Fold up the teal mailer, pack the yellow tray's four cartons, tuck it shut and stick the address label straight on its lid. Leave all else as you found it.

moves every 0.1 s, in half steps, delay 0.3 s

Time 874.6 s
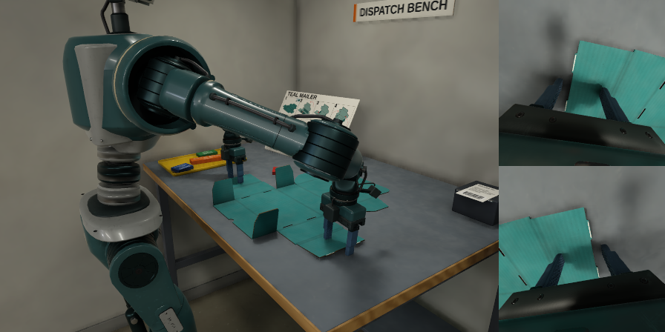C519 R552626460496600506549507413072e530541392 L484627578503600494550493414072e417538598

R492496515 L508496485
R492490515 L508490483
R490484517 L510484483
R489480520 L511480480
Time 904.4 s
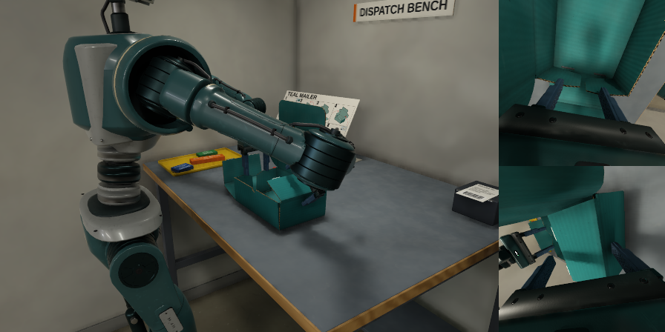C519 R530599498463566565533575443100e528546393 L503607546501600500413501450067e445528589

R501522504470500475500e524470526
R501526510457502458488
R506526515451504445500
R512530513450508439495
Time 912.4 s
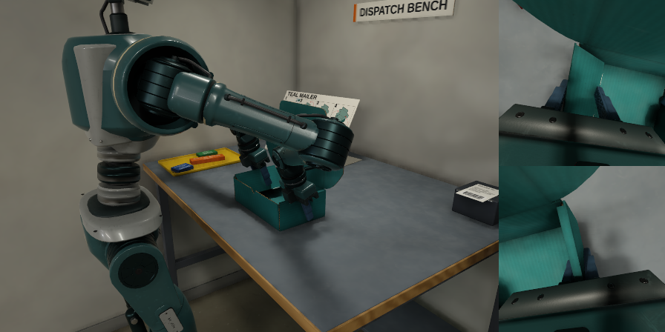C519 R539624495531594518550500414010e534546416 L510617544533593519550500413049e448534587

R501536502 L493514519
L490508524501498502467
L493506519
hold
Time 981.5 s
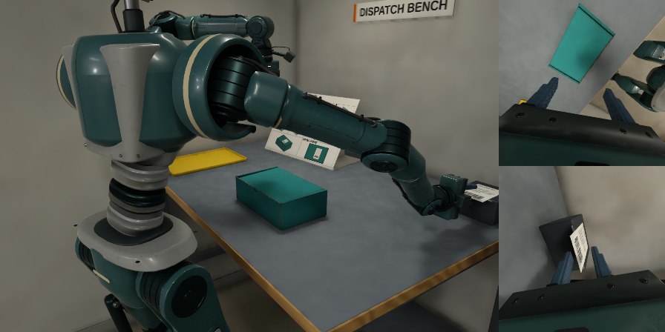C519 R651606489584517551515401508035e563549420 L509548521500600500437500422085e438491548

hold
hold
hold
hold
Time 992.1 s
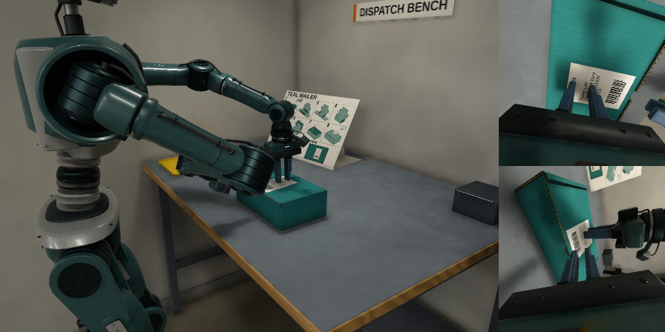C519 R500597506577542547536409522013e499559419 L523606522501600501414502449024e460526555

R535476434e507462421
R528482451
R518490474
R510496491
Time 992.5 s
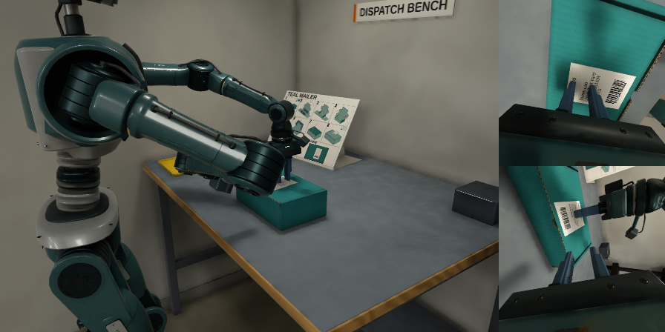C519 R504590490577542548536409522035e502552403 L523606522501600501414502449024e460526555

hold
R502502501
hold
hold
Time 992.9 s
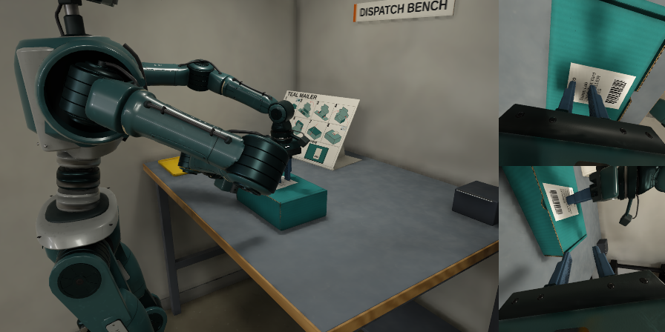C519 R508587484577542548536409522040e502548394 L523606522501600501414502449024e460526555

R504504501
R507504502
hold
hold
hold
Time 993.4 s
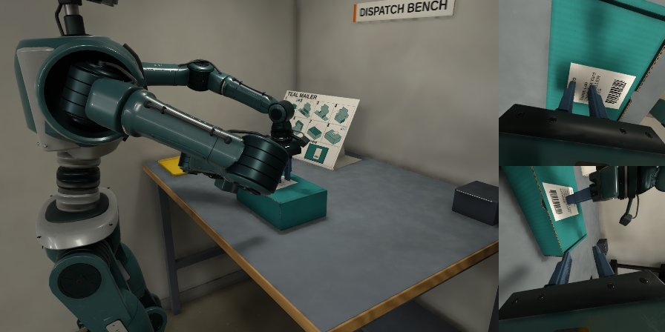C519 R508587484577542548536409522040e502548394 L523606522501600501414501449024e460526555

L495502497
L488486493
L461476478
L438476464e485468529
L445500466
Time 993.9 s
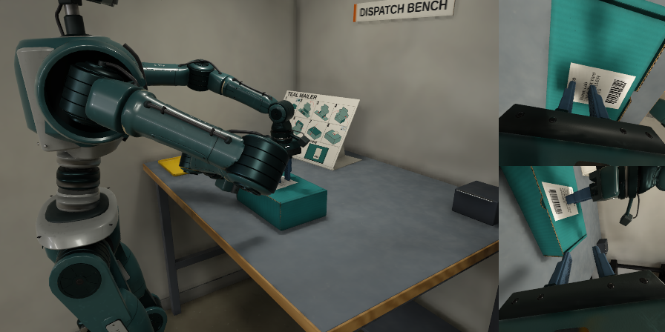C519 R508587484577542547536409522040e502548394 L523606521501600501414501450025e460526555

L470522482
L488534495
L496528499
L498516499
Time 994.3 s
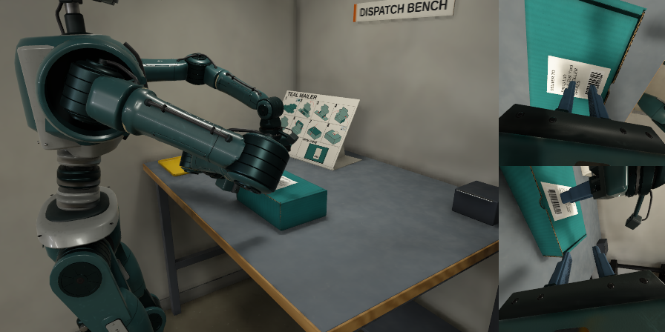C519 R508587484577542547536409522040e502547394 L512604515501600500414501450024e457522560

hold
hold
hold
R522504483496504516500 L498490499
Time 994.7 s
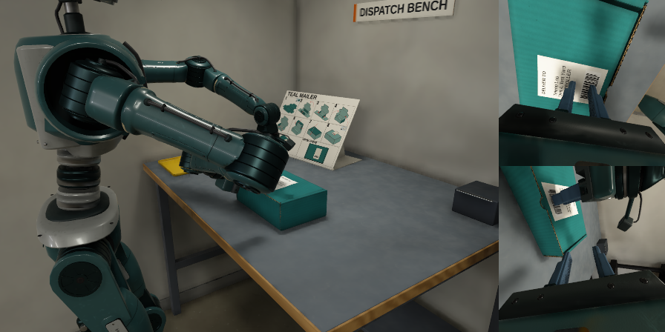C519 R508587484577542548536409522040e502547394 L512606515501600500414501449025e457524560

R544504465493506533540 L498464499499500502540
R557502444489508551500 L502432499498500501540
R552504435488508562500 L500416500498500501540
R539502431488510568500 L500414500500500500540
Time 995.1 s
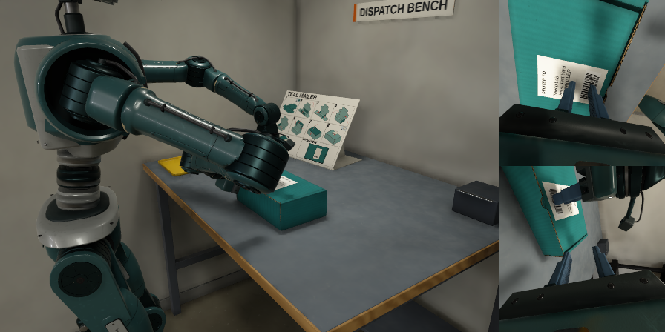C519 R511588482575548545543412523040e502543389 L511605515500600500414500450025e457522560

R522502431489512570500 L500418500501500502533e493448504
R501502437490510567500 L502424499e496452499
R487502446490508559500 L500434500e496462499
R486500466494506537500 L500460500
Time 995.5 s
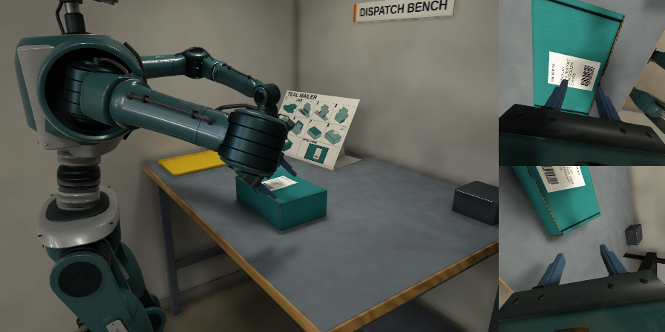C519 R521589469549579536576441525075e499529374 L512589515500600500414500449060e455513563

L500484500
R497502497499500504500 L500500500500500500500
hold
hold
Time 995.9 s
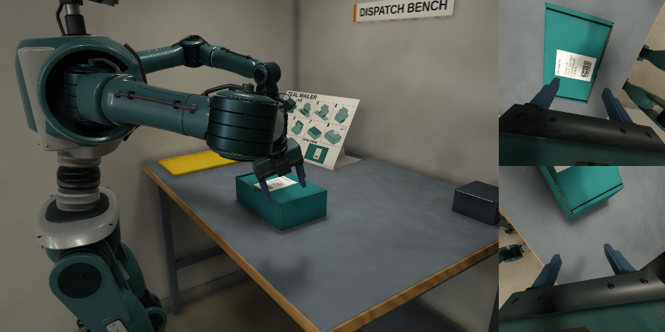C519 R519588460522593530592470523080e497525370 L512577515500600500414500449079e455508563

hold
hold
R498500501
R496500499
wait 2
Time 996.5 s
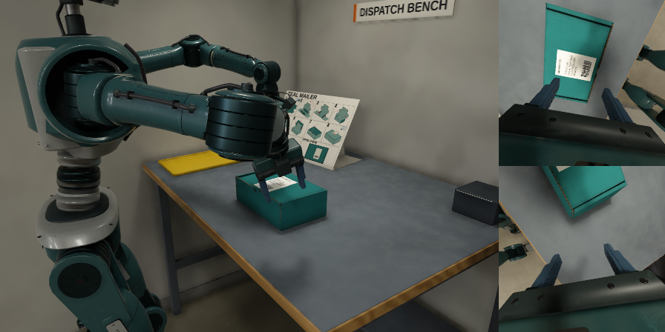C519 R519589459521593530593472524080e497525369 L512577515500600500414500449079e455508563

hold
hold
hold
hold
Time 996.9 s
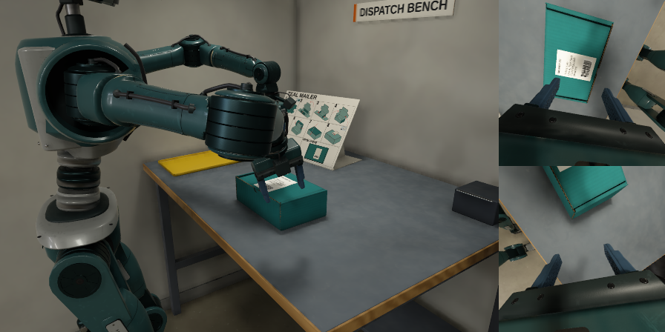C519 R519588459521593530593472524080e497525369 L512577515500600500414500449079e455508563

hold
hold
hold
hold
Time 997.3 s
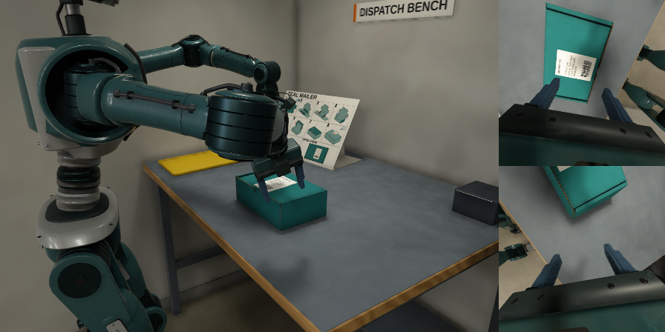C519 R519589459521593530593472524080e497525369 L512577515500600500414500449079e455508563

hold
hold
hold
hold
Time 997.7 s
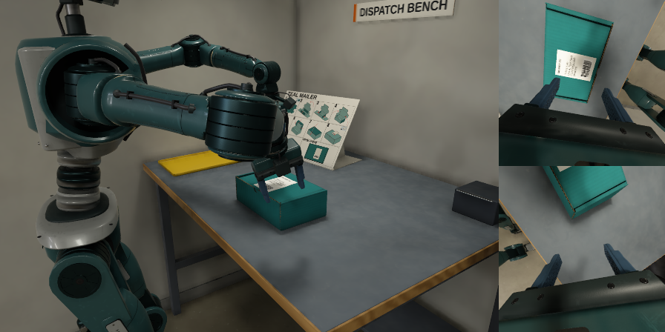C519 R519589459521593530593472524080e497525369 L512577515500600500414500449079e455508563

done
